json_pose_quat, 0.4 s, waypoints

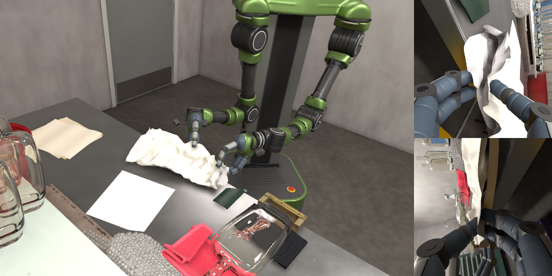R 470 -473 789, 96 -10 -25, -25 -3 -97, 0, tips 0 -7 145, 12 5 146, -12 4 146. L 582 -387 779, 49 -75 -44, -6 -53 85, 13, tips 0 15 145, 12 -15 146, -12 -15 146. Camera 1350 -570 1403, -83 13 -55, 11 99 7
{"right": {"position": [0.470, -0.473, 0.789], "rotation": [0.400, -0.544, 0.572, -0.466], "gripper": 0.000, "thumb": [0.000, -0.007, 0.145], "index": [0.012, 0.005, 0.146], "middle": [-0.012, 0.004, 0.146]}, "left": {"position": [0.582, -0.387, 0.779], "rotation": [0.475, 0.842, 0.098, 0.237], "gripper": 0.013, "thumb": [0.000, 0.015, 0.145], "index": [0.012, -0.015, 0.146], "middle": [-0.012, -0.015, 0.146]}}

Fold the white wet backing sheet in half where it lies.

{"right": {"thumb": [0.000, 0.003, 0.141], "index": [0.012, -0.001, 0.144], "middle": [-0.012, -0.004, 0.143]}, "left": {"position": [0.583, -0.384, 0.774], "gripper": 0.000, "thumb": [0.000, 0.007, 0.145], "index": [0.012, -0.009, 0.146], "middle": [-0.012, -0.009, 0.146]}}
